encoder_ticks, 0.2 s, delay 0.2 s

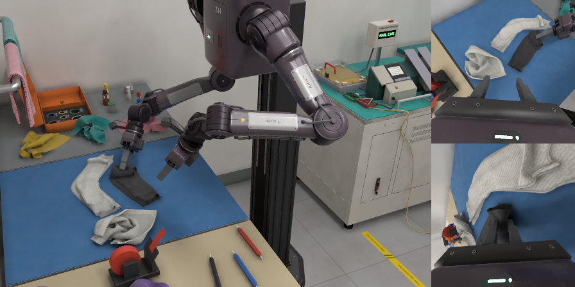R joints -13 -8 18 89 -51 -39 57, 442 -123 805, 49 51 -70, -33 -64 -69, 21. L joints -22 44 4 128 -61 -30 50, 380 192 964, 41 -41 -81, -71 -71 0, 59. Torso joints 852. Base. Camera 734 1334 1744, -36 -79 -50, -91 41 -1
1899,1952,2252,3061,1472,1600,2695,21,1792,2553,2095,3502,1355,1704,2621,59,852,0,0,2048

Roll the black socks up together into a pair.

1900,1952,2251,3060,1475,1602,2691,15,1790,2553,2097,3504,1355,1704,2621,59,852,0,0,2048
